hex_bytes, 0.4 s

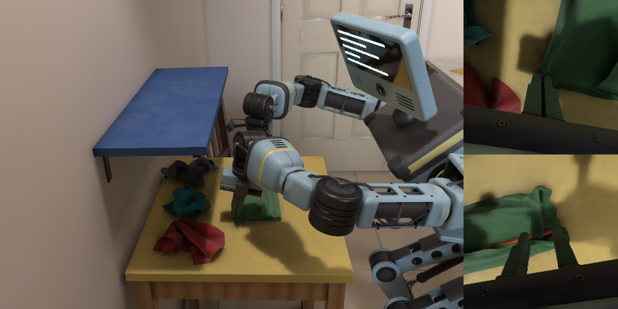R 45 655 1237, -5 100 -1, 6 1 100, 31. L -20 684 1048, -22 98 0, 97 22 -6, 2. Base. Camera 715, -2 44 90, 100 5 0

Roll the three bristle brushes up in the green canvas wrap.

80C7EE82A800800800B80800800800800800800F9D800800800
